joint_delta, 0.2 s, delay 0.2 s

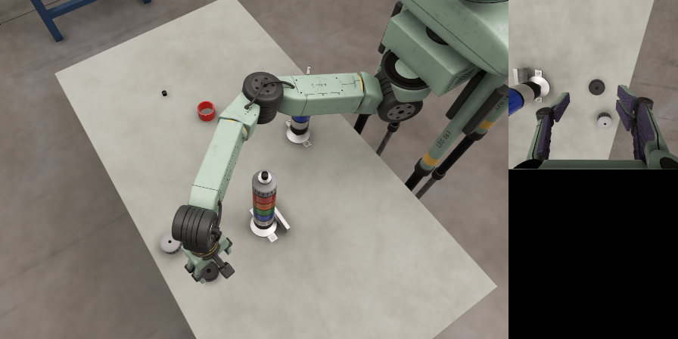R joints 28 100 -85 70 -80 98 -56, 835 87 175, -1 4 -100, 99 16 0, 78. Torso joints 614. Base. Camera 867 342 1117, -24 -39 -89, -84 54 -1

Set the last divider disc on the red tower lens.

R512434439507443429533500 B500500500
